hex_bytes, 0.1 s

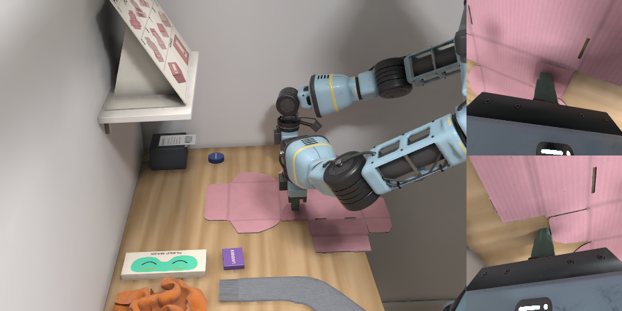R 132 924 1810, 0 100 0, -1 0 -100, 0. L 127 914 1541, 0 95 31, 0 31 -95, 0. Base. Camera 1716, -2 44 90, 100 5 0

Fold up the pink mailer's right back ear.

7FE81C799800800800FFC800800800800800800FF8800800800
